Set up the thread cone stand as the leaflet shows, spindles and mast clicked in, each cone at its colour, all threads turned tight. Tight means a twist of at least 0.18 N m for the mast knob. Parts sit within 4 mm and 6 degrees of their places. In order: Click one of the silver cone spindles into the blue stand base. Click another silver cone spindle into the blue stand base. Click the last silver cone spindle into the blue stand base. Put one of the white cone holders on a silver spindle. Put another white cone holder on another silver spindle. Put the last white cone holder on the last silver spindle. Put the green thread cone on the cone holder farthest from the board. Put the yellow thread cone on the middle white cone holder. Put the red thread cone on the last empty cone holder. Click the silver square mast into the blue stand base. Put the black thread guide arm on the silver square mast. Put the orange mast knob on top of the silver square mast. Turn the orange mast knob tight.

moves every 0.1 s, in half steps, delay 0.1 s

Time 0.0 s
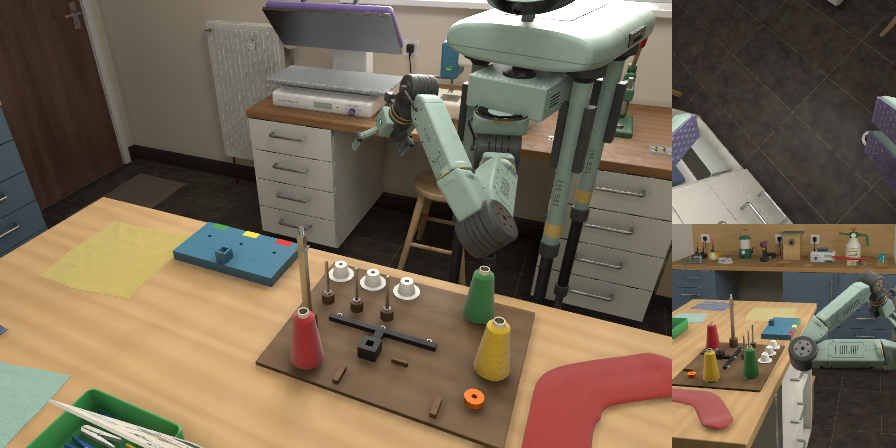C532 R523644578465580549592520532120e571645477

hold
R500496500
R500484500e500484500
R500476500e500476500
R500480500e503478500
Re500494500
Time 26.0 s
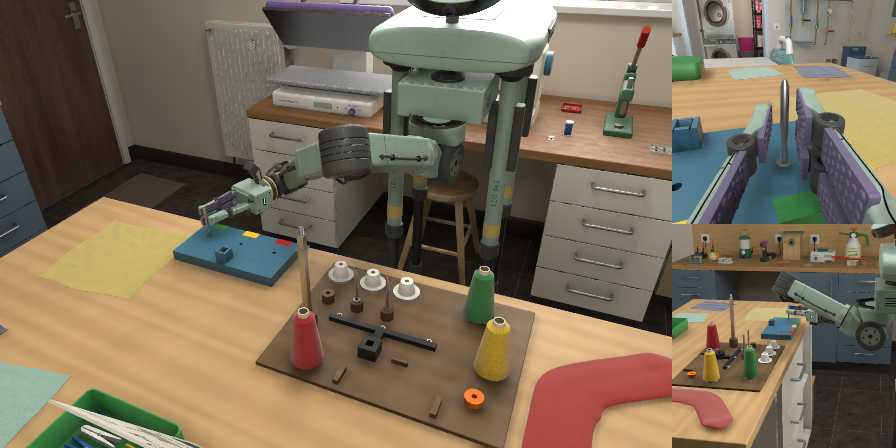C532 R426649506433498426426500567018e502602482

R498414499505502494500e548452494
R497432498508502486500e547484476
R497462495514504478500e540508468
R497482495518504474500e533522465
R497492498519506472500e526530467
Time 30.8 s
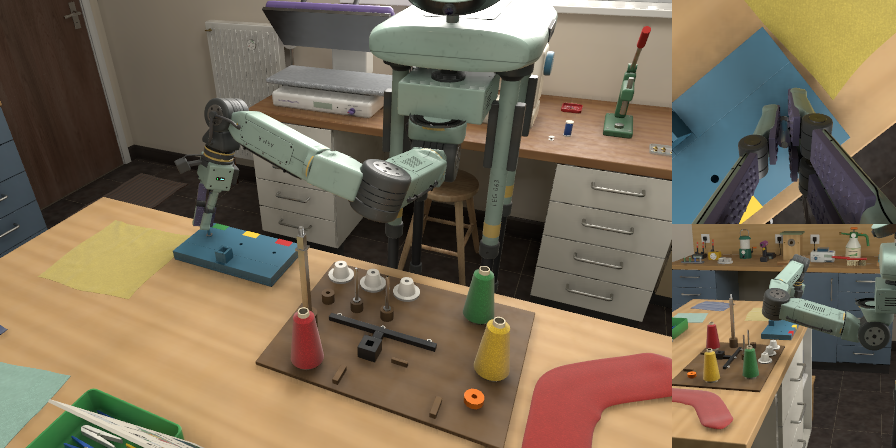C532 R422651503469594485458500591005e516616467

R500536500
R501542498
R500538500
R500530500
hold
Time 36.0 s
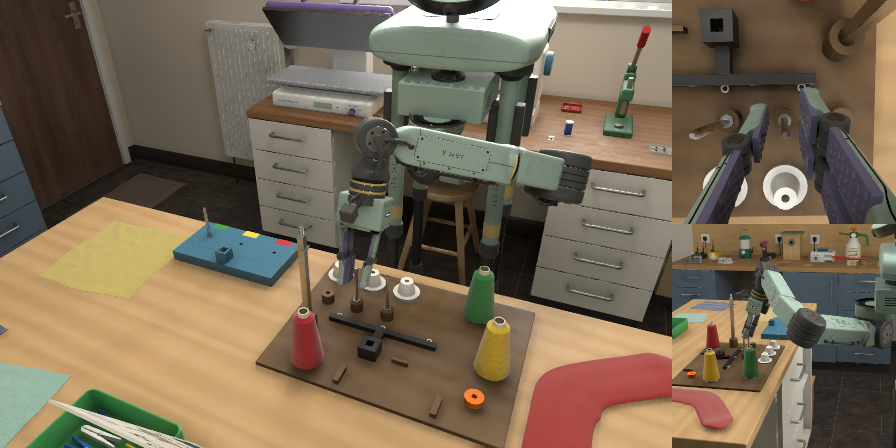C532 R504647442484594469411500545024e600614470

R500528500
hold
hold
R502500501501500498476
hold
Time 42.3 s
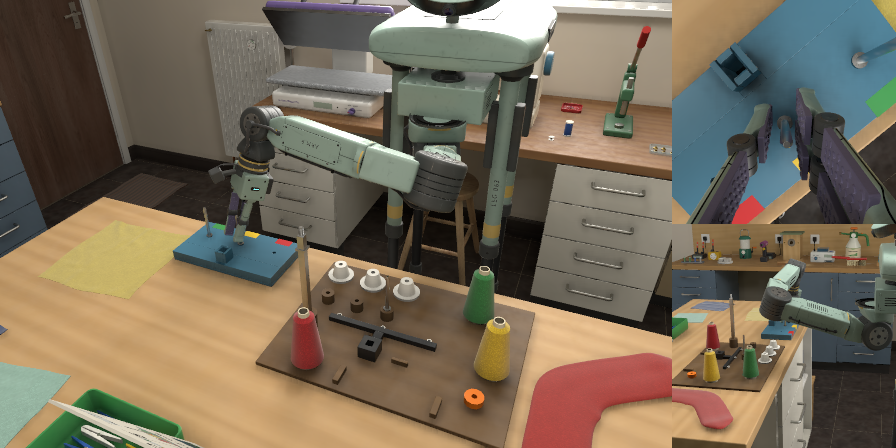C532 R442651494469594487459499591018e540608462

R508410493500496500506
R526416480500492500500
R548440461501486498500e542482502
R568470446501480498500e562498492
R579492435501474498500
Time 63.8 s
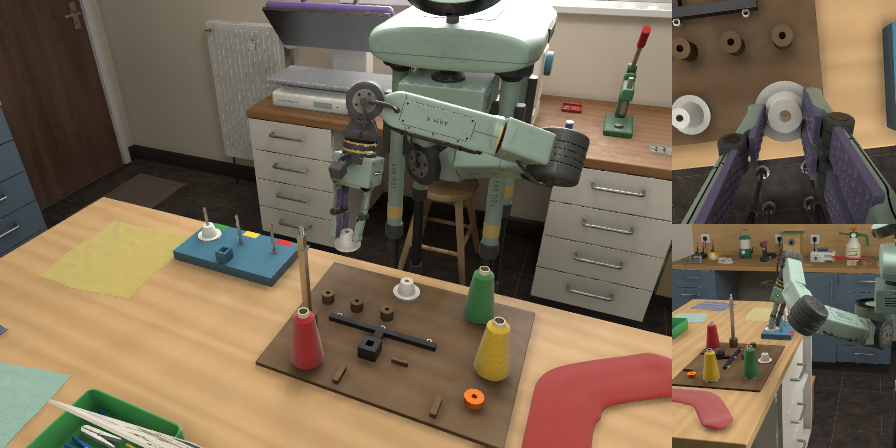C532 R499636469484595475417501556028e595604471

R407484544500526500500
R406484546499526502500
R404484544500526503500
R404482544500528503500
R406482546500528503500e396506487
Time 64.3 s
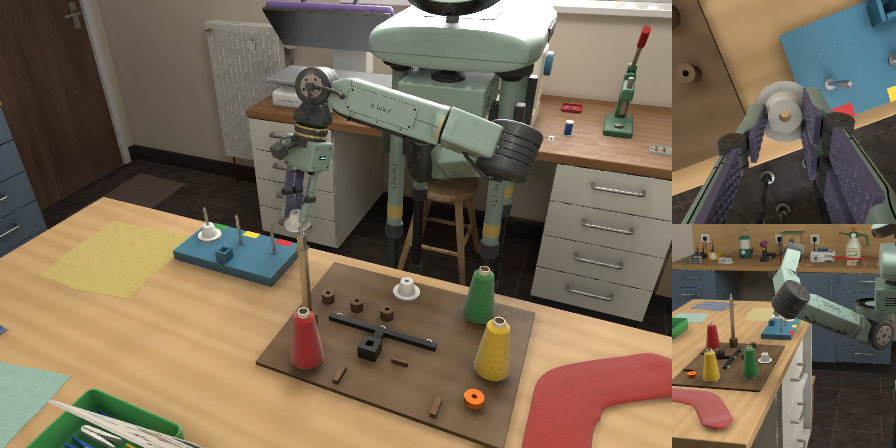C532 R477633480480596479432501573028e570597466

R407484544500526503500e391522486
R407486544499526502500e398514497
R416492539499526502500e415502507
R433500534498522503500e438502508
R457518520499512504500
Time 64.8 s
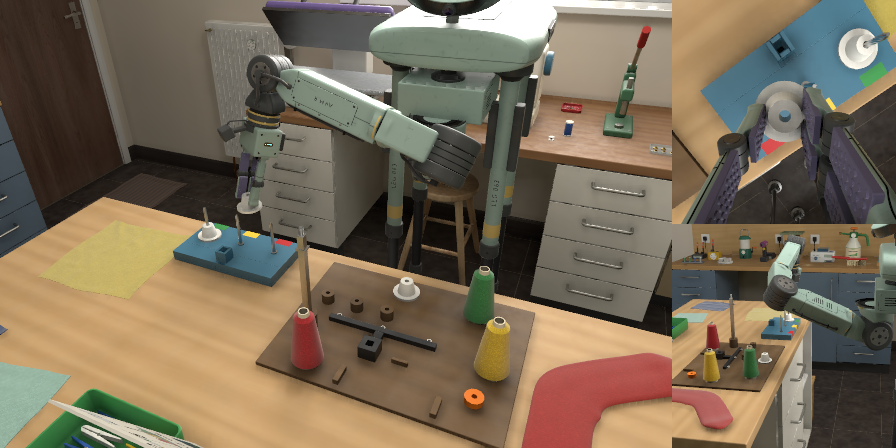C532 R452628491475596486452501588028e544599465

R476532512
R492524504
hold
R500500500
R500500500
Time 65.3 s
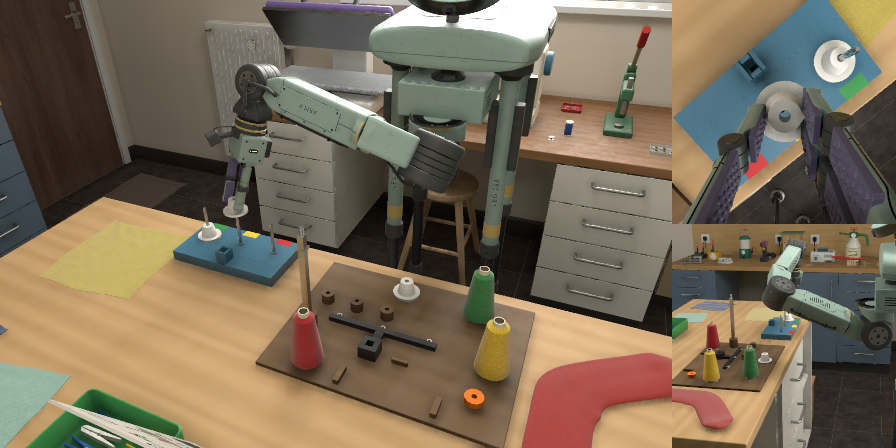C532 R444633495472595487458500591028e538601465

R500502500
R501512498
R502524497500502500500
R501538498
R501550498
R500562500
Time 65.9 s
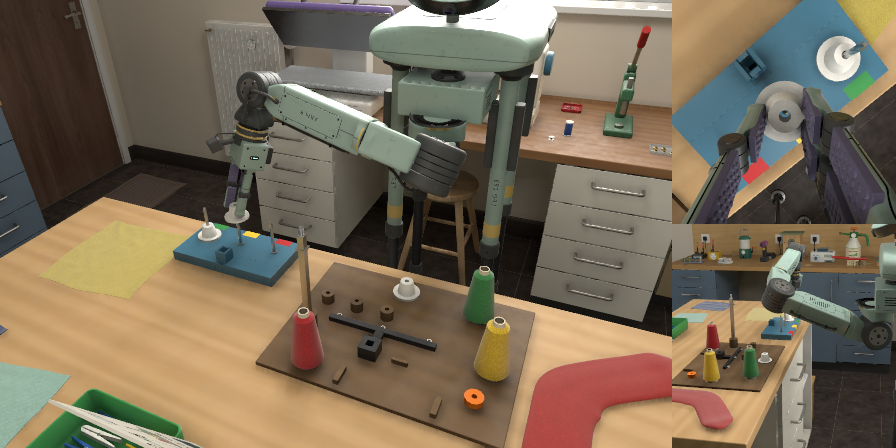C532 R444637495472595487459500591028e539603464

R500568500
R500560500
R501546498
R500524500
hold
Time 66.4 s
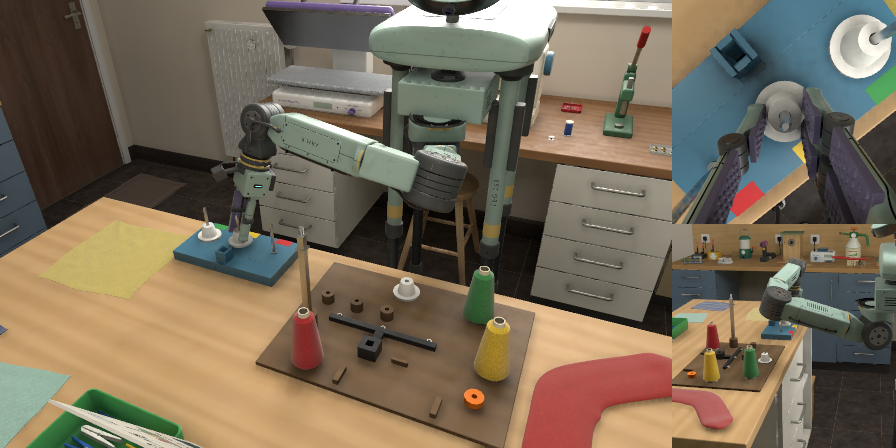C532 R444653495472595487459500591028e540609461

hold
R500500500
R500500500501500498512
hold
R500500500500500500500
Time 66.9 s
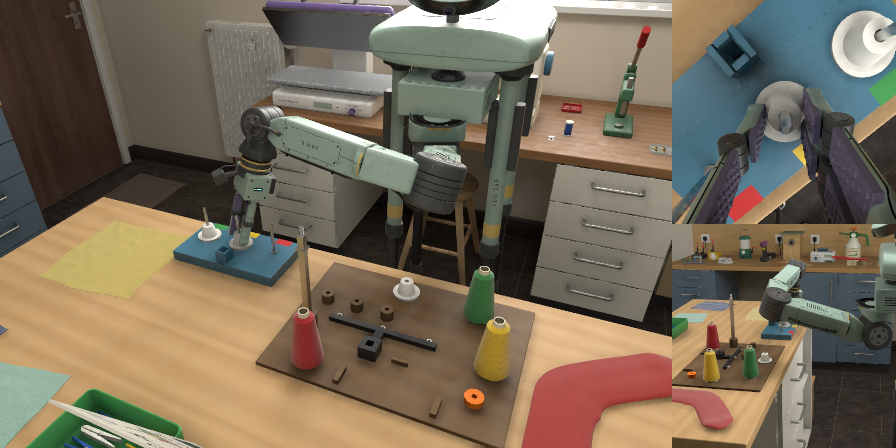C532 R444653495472595488459500591029e540609461

hold
hold
hold
R500496500
R500474500
R500444500
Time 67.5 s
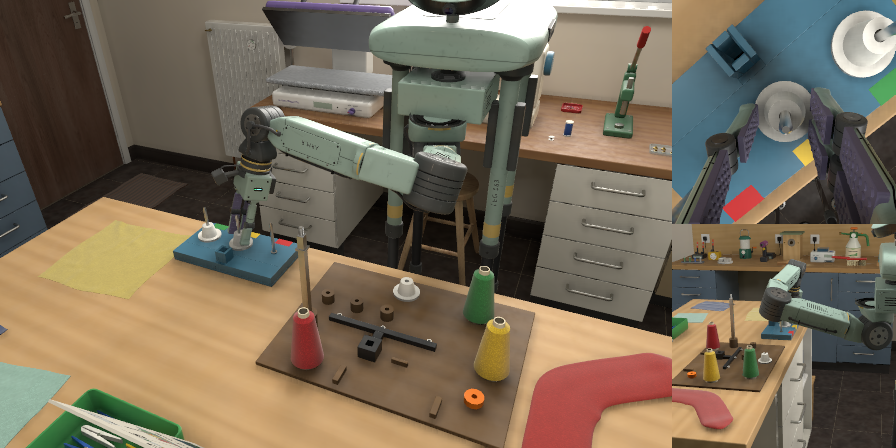C532 R444653495472595488459500591040e540609461

R500414500
R506402499500498500504e498462516
R532420485501490498500
R563452468501482498500
R589484455501474498500
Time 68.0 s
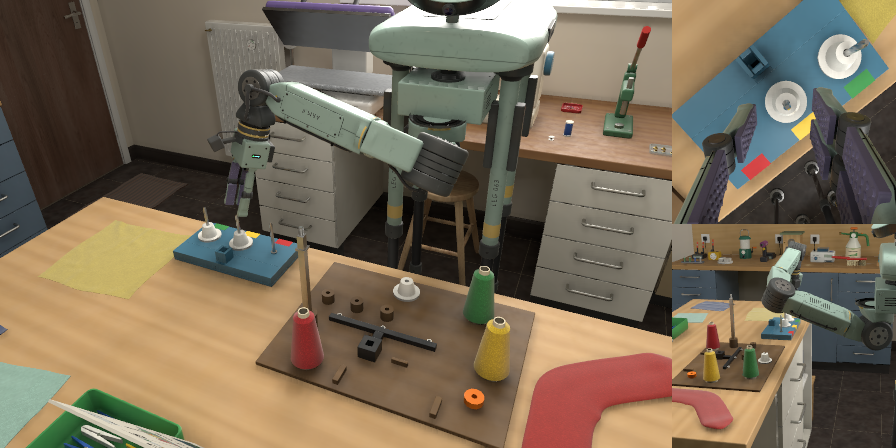C532 R446634494473595487457500590044e541601464

R602504450502470497500
R606516449501468496500
R603518449501470496500e598520498
R606516449501468498500e602524503
R603516449501470498500e598524511
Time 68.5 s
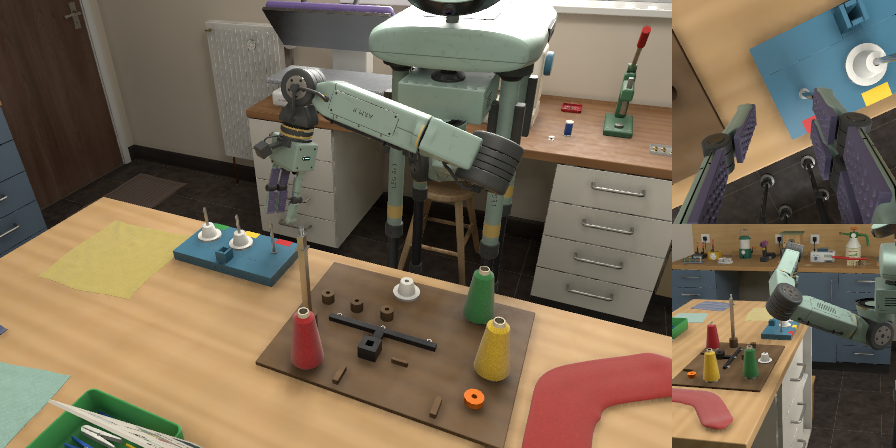C532 R472634481478596482435500576044e566603463

R606516449500468497500e602522519
R606516449500468497500
R605514447500468497500e608506541
R603516449500470497500e606494555
R606516449498470499500
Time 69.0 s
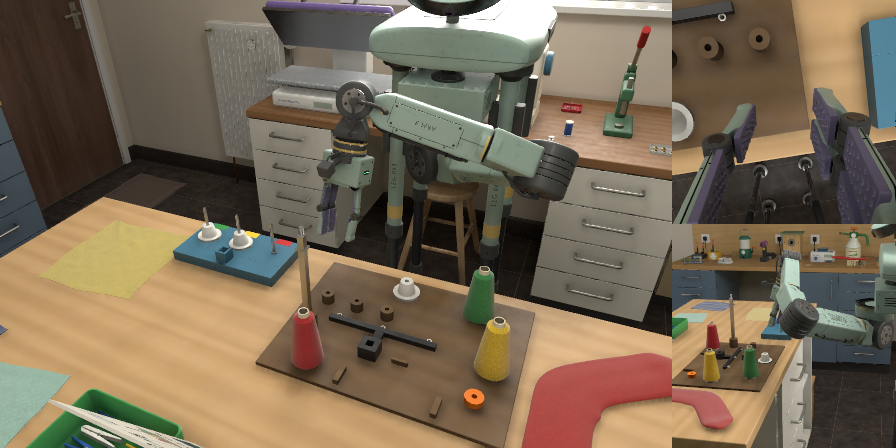C532 R497637470483596477418500558044e593608469

R602516450497470500500
R593516453497470500500e577508558
R581522462498472499500e568490563
R555532475498482499500e545500543
R530540485e525516520
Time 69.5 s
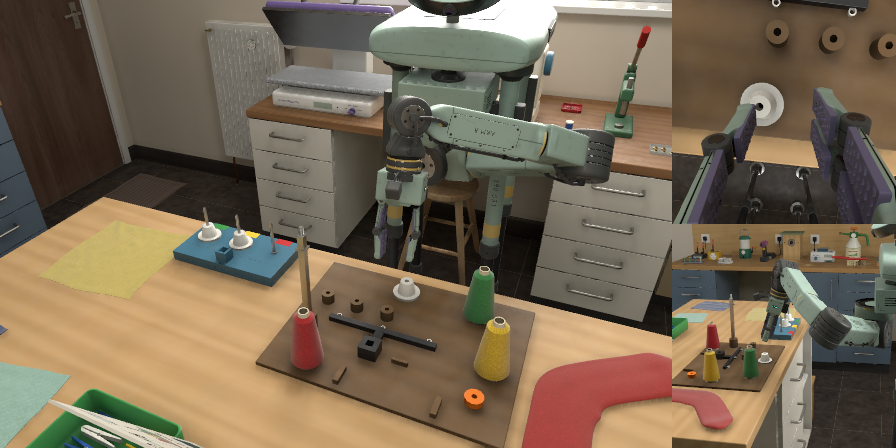C532 R525642456491595472405500531044e617609485

R511530493
hold
hold
hold
R500522503
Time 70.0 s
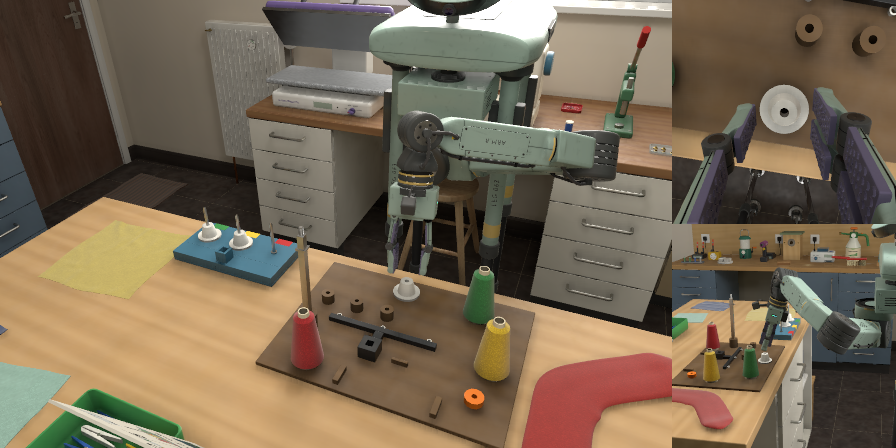C532 R529648454492595471404500528044e620612488

R500542503
R500548503
R500538500
R502524501
hold
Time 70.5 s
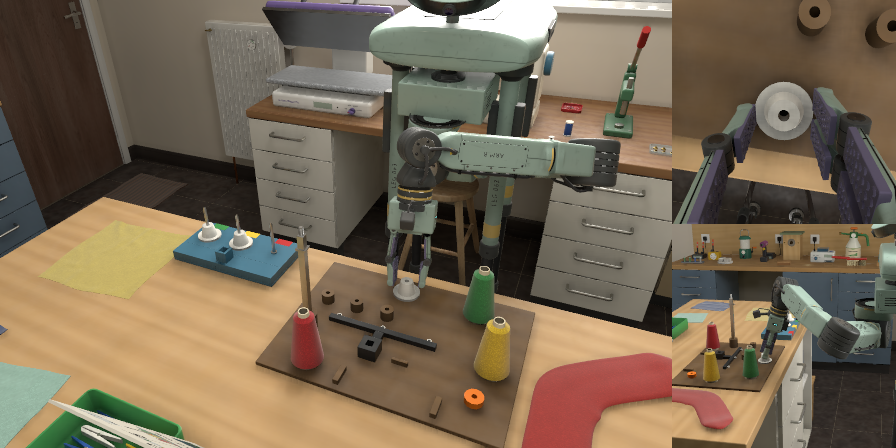C532 R529656454492595471404501528044e621616487

hold
R500500500500500500460
R500500500500500500460
R500500500500500500460
R500500500500500500463
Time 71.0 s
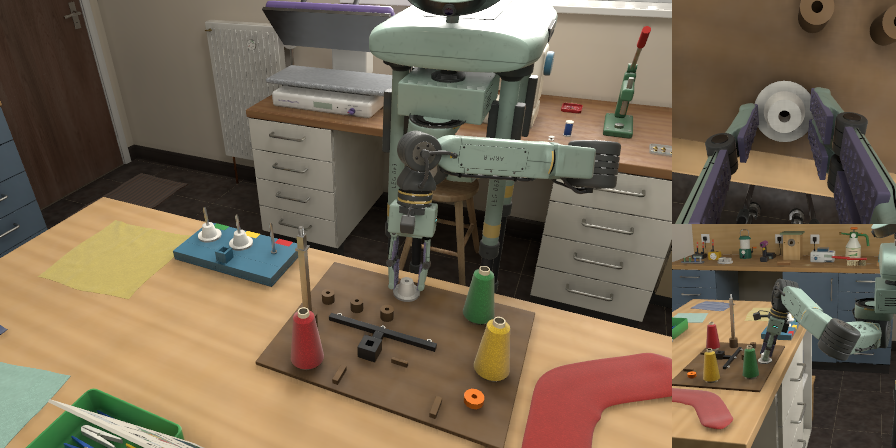C532 R529658455492595471404500528036e622616488

hold
hold
hold
hold
R493478502
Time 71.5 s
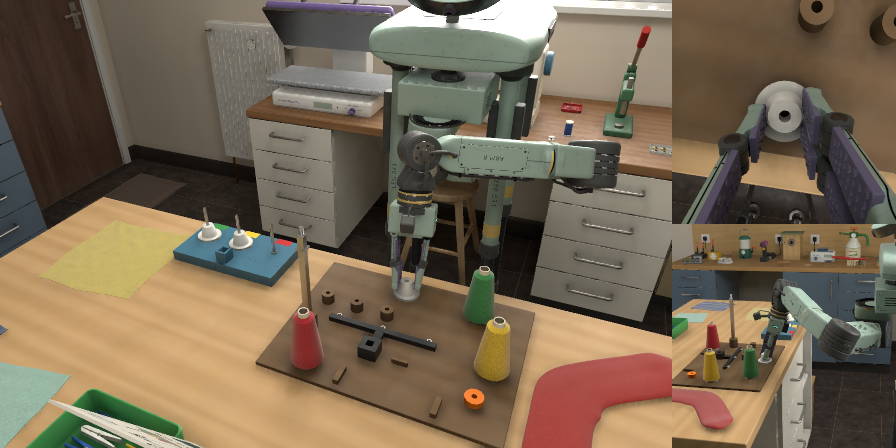C532 R529657455492595471404500528027e622616488

R485456506500502500500
R462450519501510498500
R441460530503520500500
R420464537503528500500
R411466542503530500500
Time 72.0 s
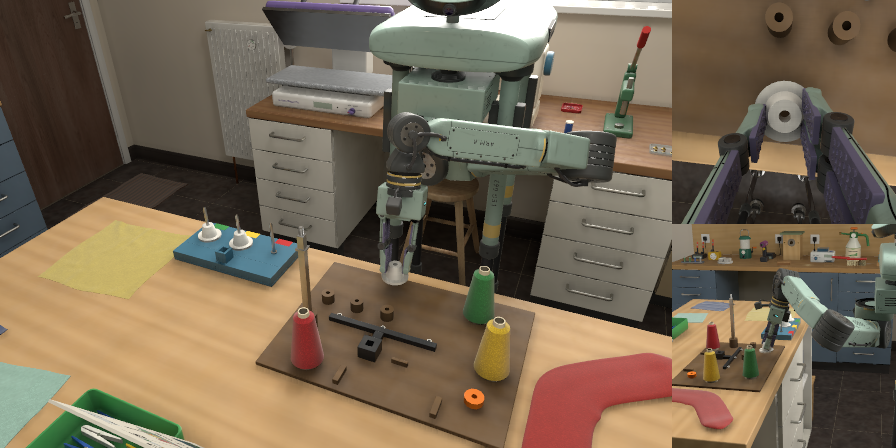C532 R522648458490596472406501535027e615610484

R407466544500528500500
R409468545500528500500
R409466545502530501500e416476462
R410468544502528501500e417480466
R410468544500528503500
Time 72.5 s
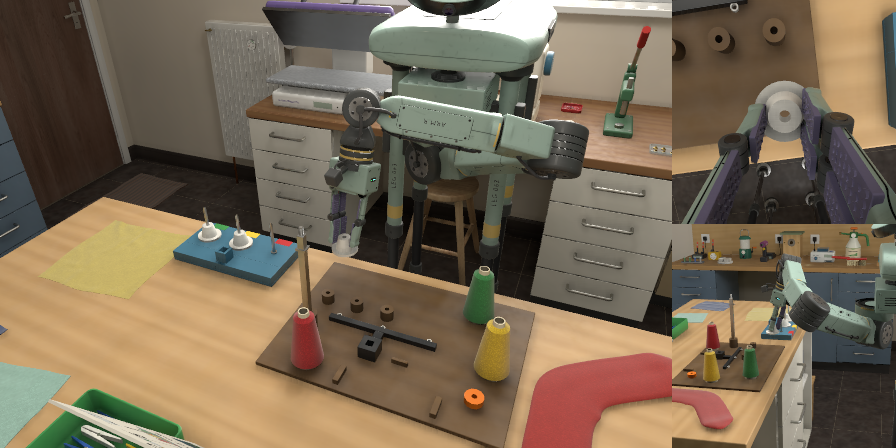C532 R498640470485596477419501558027e595601473

R406466546499530502500e405490469
R409466545499530502500e396506467
R410468544500528503500e402502476
R418474540499526504500e417494489
R433484534498524503500
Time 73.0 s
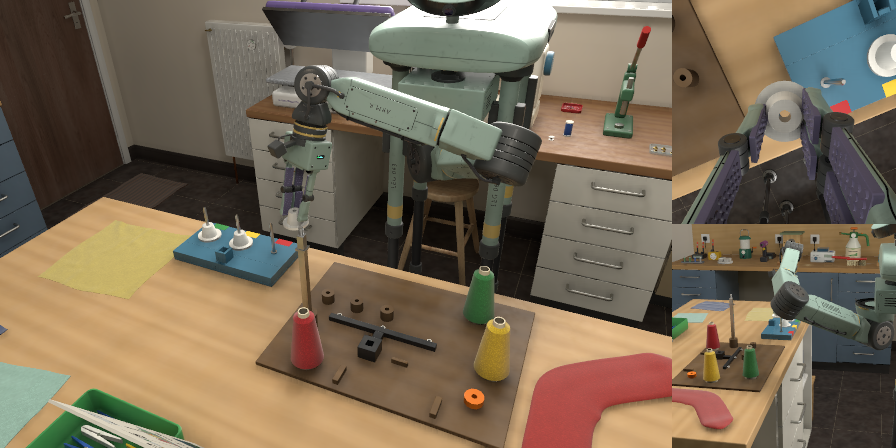C532 R474631481478596482437500577027e569599465

R454510523499516502500
R474530510
R489526504
hold
hold
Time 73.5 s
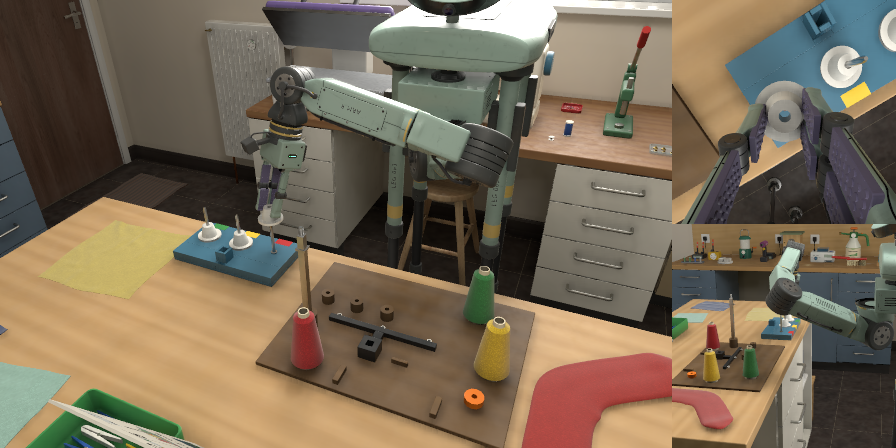C532 R463633486475596484446500584027e559599464

hold
R501510498
R501522496
R501538496
R501552498
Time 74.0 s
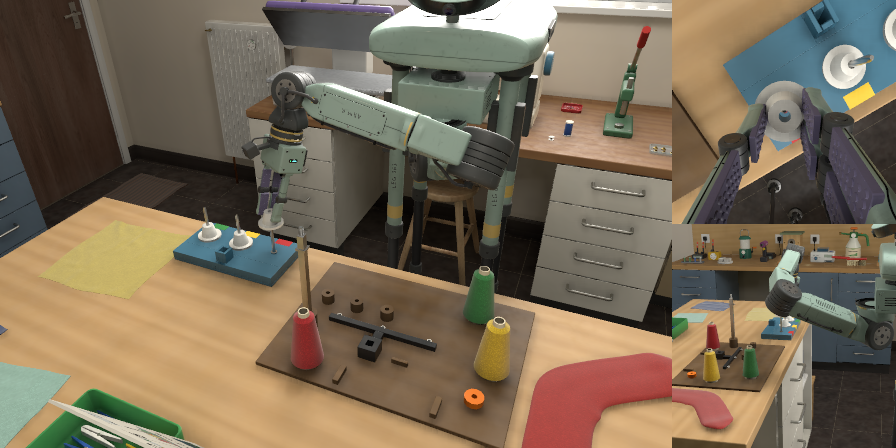C532 R463636486475596484446500584027e560600464

R500564500
R500566500
R500556500
R500542500
R500522500
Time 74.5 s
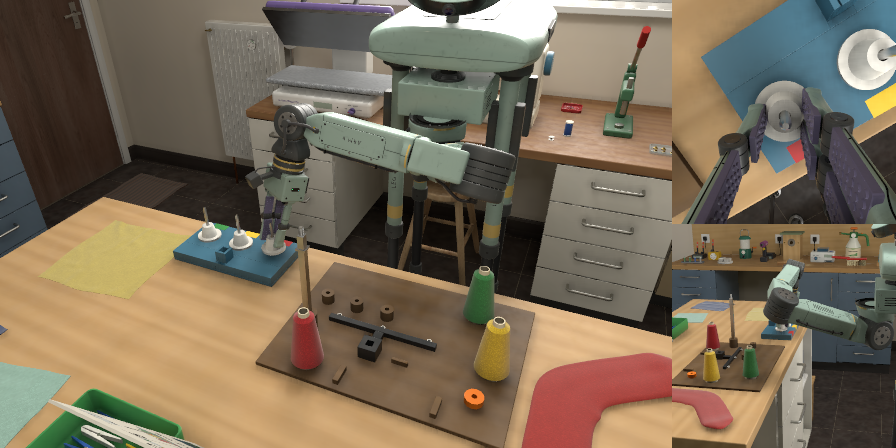C532 R463652486475596484446500584027e561605461

hold
hold
R500500500500500500512
hold
hold
hold
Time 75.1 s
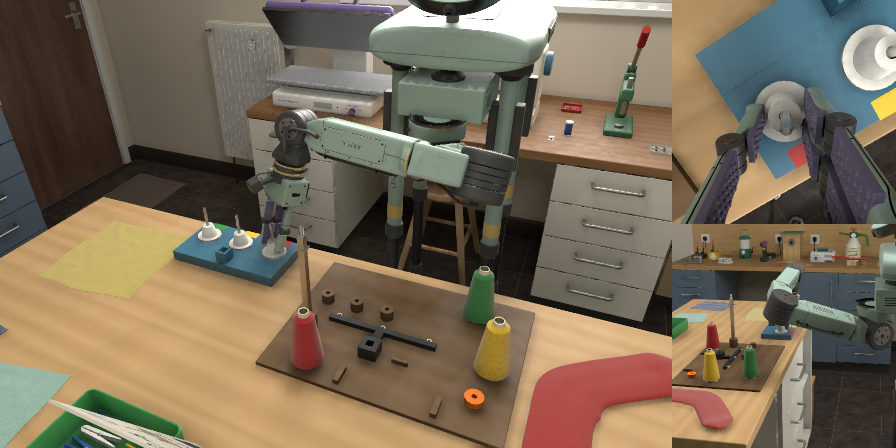C532 R463653486475595484446500584033e561607461

R500496500
R500476500
R500450500
R500424500e495476509
R504408498500500500517
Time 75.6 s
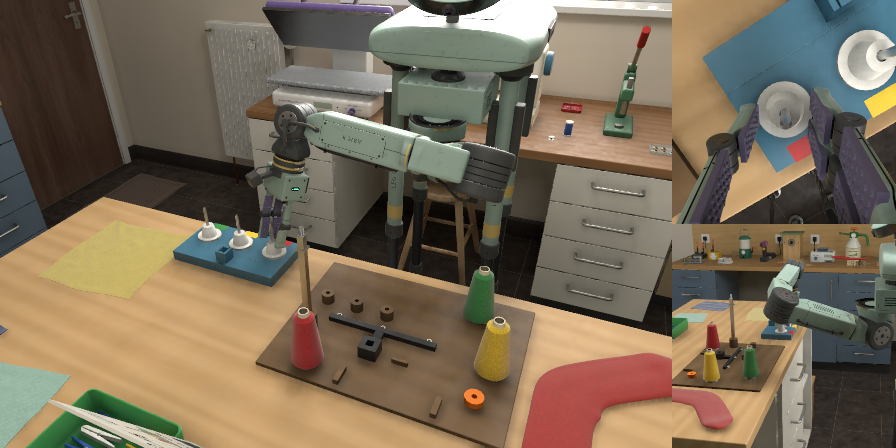C532 R463650486475595484446500584039e561604462

R521414489500494500500
R544430476500486500500
R570458463501478498500
R586482455502474497500
R596494448502470497500
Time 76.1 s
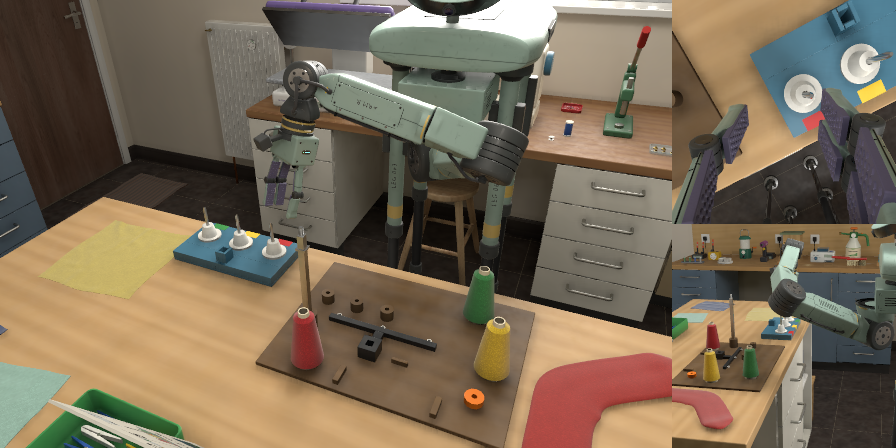C532 R472629481476595482439500579056e568598465

R598496447501470498500e586516517
R596494448500470497500e582518518
R596494448500470497500
R596494448500470497500
R596496448500470497500
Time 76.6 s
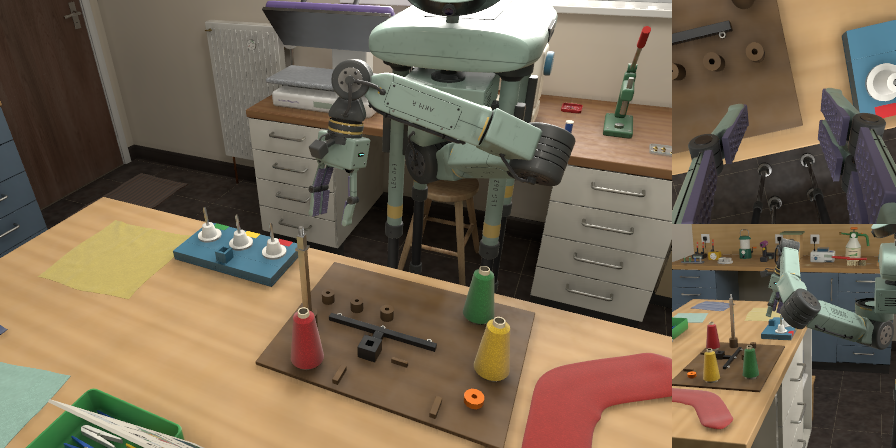C532 R494627469482596478422500562056e591602470

R595494447500470497500
R593494449498470499500e574488558
R595494450497468500500e572486564
R598494450497468500500
R593494449498472499500
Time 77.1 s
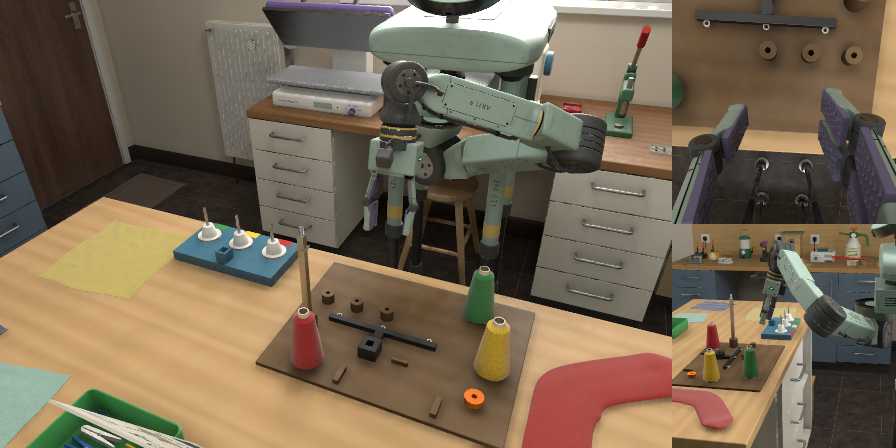C532 R523626455490596473406500535056e611602483

R593494449498472499500
R596492448496470499500e548486563
R594494451494470501500e540482562
R587498454494470501500e533492549
R571508461496474502500
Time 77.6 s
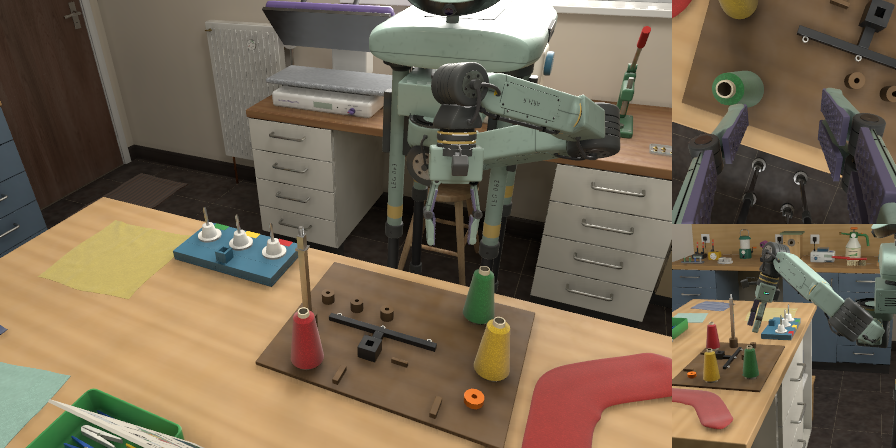C532 R548624441497595469400500509056e623602497

R549524473497484500500
R525534487
R508526496
R501510498
hold
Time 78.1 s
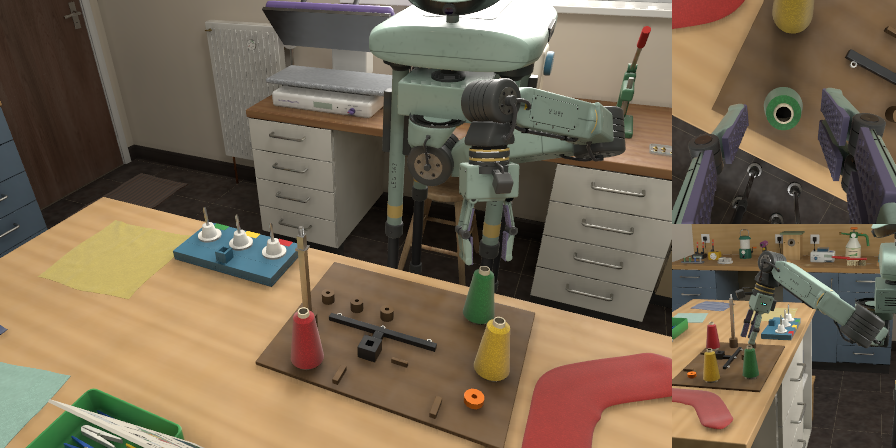C532 R559629435501594467400500497056e628606502

hold
R499516502
R499534504
R500548503
R500552500
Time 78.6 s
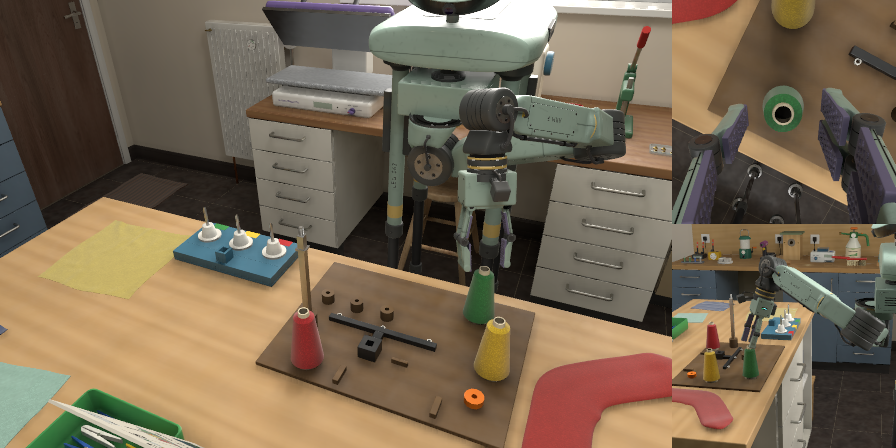C532 R559633436501594467400500497056e629608502

R500546500
R500534500
R502518501
R500506500
hold
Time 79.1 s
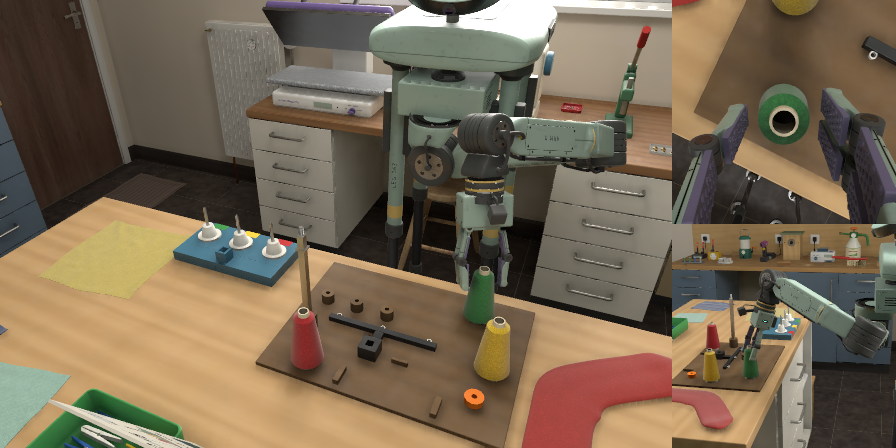C532 R559643436501594467400500497056e631613502

R500500500500500500460
R500500500500500500460
R500500500500500500460
R500500500500500500460
R500500500500500500460
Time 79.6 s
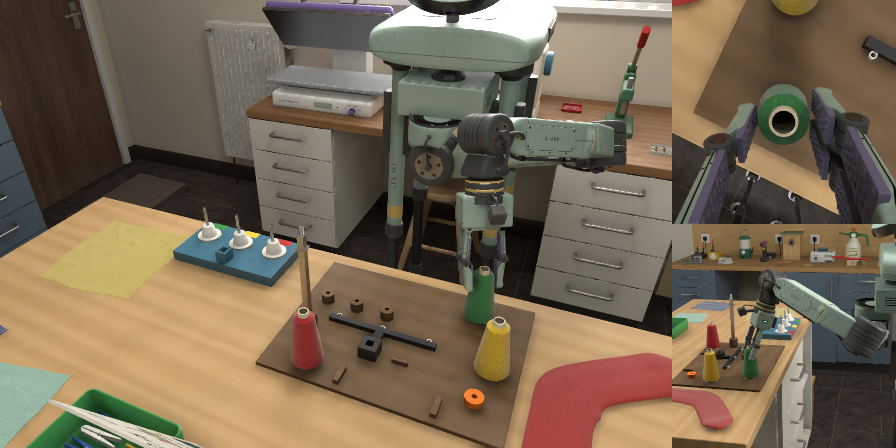C532 R559643436501594467400500497040e631613502

R500500500500500500490
R500500500500500500490
R500500500500500500490
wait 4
R496474502
R491448505
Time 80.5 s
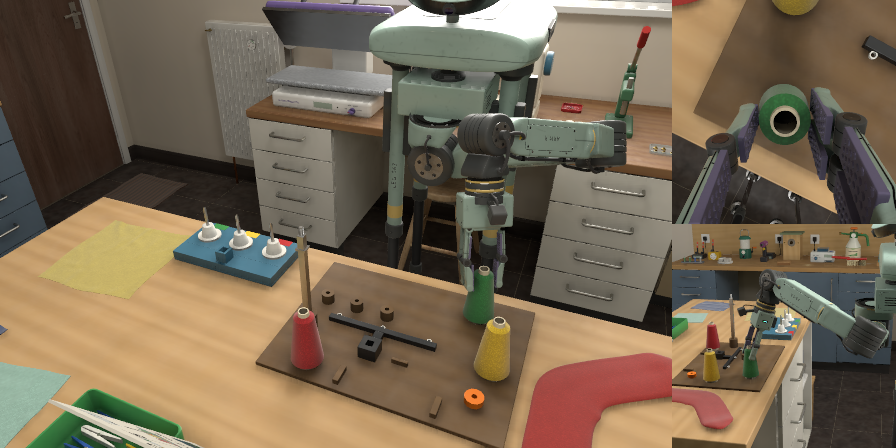C532 R559643436501594467400500497039e631613502

R472436516501506498500
R449442526501512498500
R425458538504520498500
R411474545504526498500
R403484549504528498500
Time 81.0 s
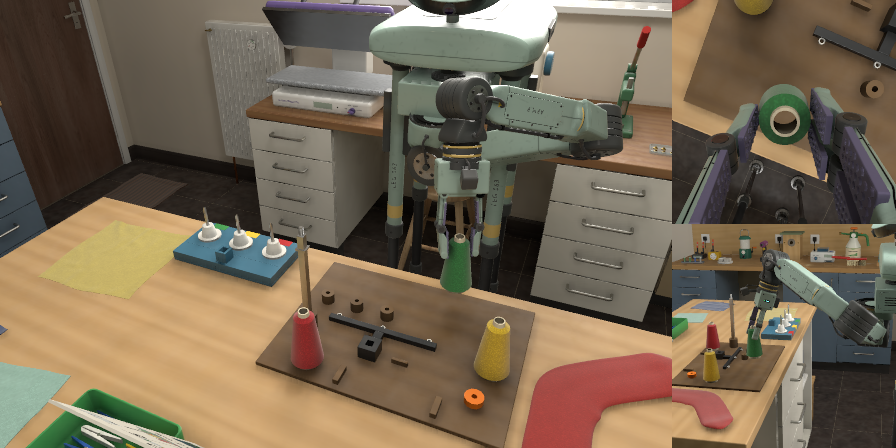C532 R546629442498595469400501508039e625604498

R399486551506530499500e450480453
R397486554504530501500e443480453
R401486552504528501500e440478456
R401486552503528500500
R399486551502528501500
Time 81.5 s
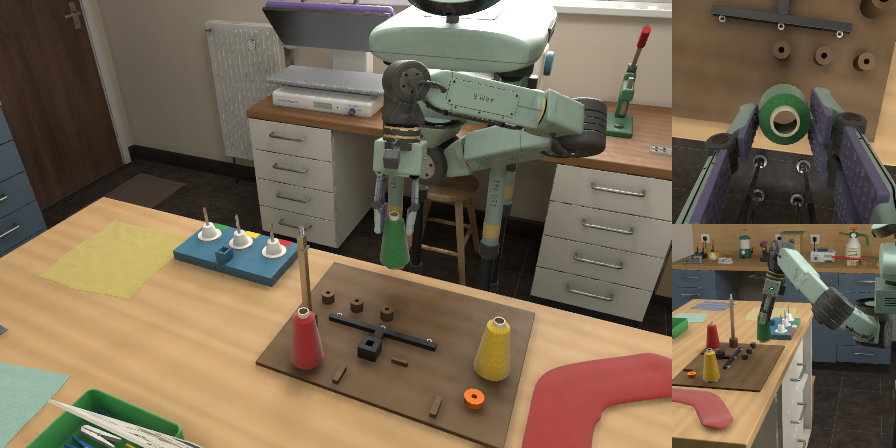C532 R520625456492596474406502534039e611597487

R398486552502528501500e425480459
R398484552503528502500e412502444
R399486551503528502500e408504449
R399486551502528501500e409490464
R398486555500530503500e399494467
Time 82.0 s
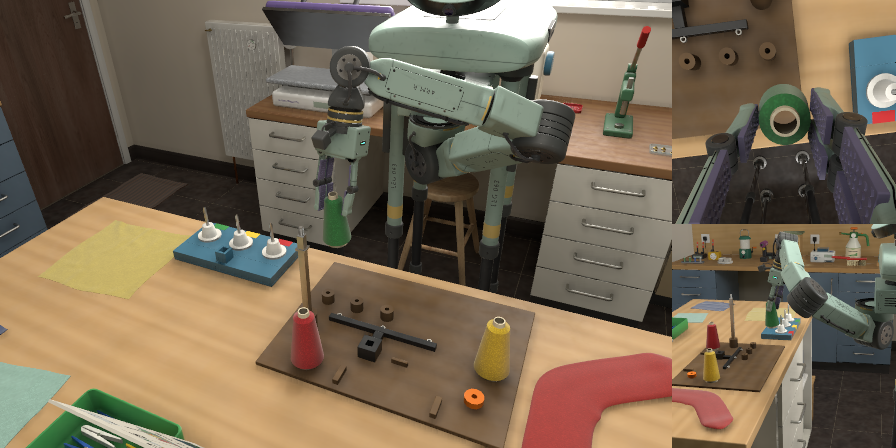C532 R493622469485597479418500557039e589593474

R400484554500528503500e397508466
R398486552500530503500e394504476
R398486552499528504500e397496488
R397484554499528504500e390508488
R398484552498528503500e390512495
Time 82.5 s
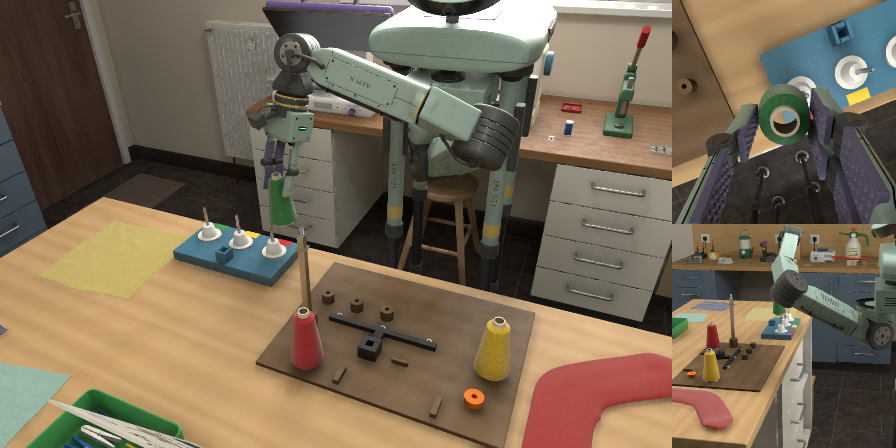C532 R466617483479596483435499576039e562592468

R401488549498528503500
R401486552498528506500
R400484554498528506500
R402484550496528505500e403508523
R413490543496528505500e407526519
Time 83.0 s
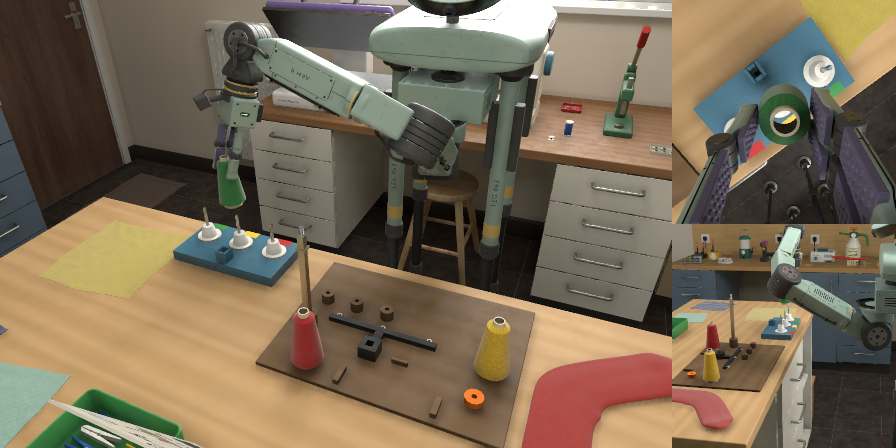C532 R442614496474596488454499589039e534591471

R428500537498524506500e429524516
R449518526499514504500
R472532513
R488528503
hold
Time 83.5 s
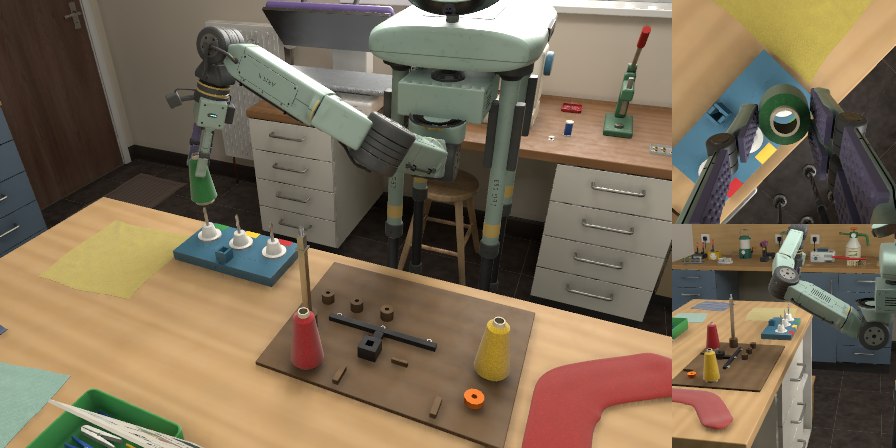C532 R425618504469595490469500595039e518596474

hold
hold
R502496497499502502500
R502496494500502503500
R501512496
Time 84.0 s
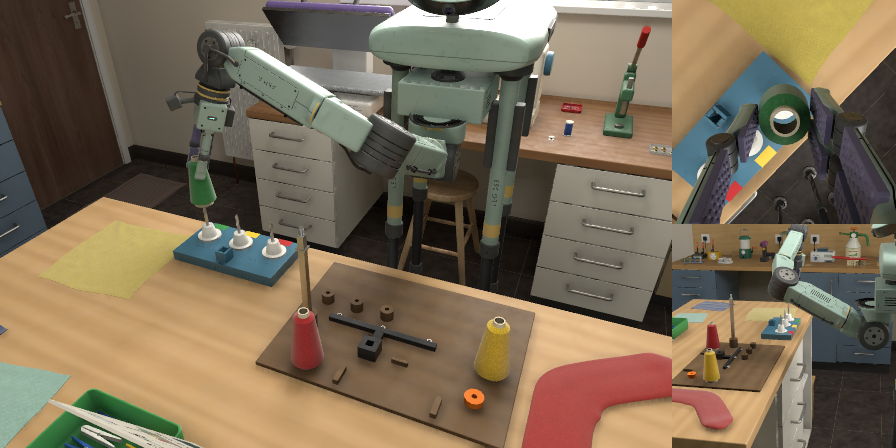C532 R425618504468594491470500596039e518597474

R500536497
R500556500
R500564500
R500560500
R500550500
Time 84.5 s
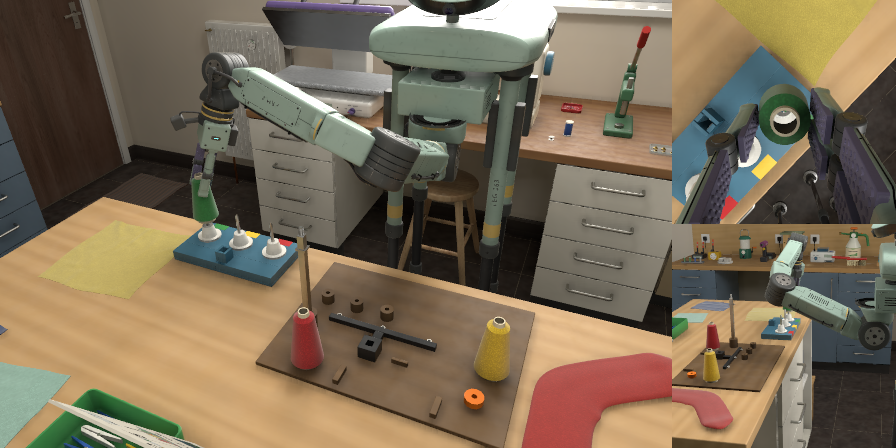C532 R425630504468594491470499595039e520602471

R500540500
R500532500
R500516500
hold
hold
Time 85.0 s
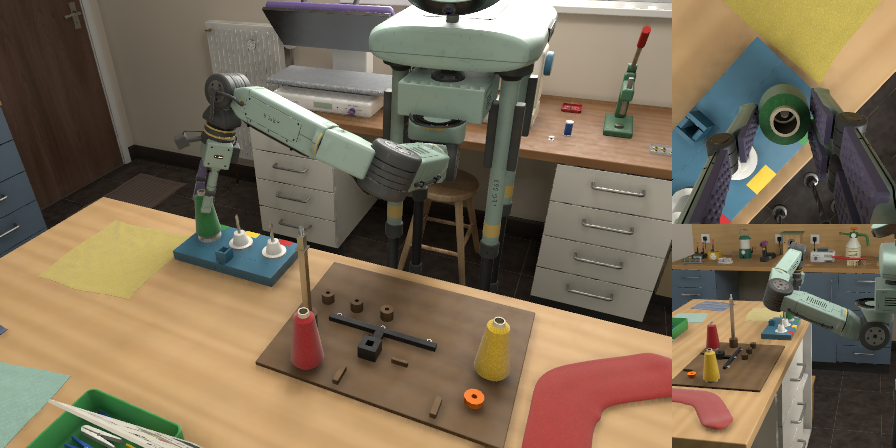C532 R425638504468594491470499595039e521606468

R500500500500500500512
hold
hold
hold
R502496501
R502476501
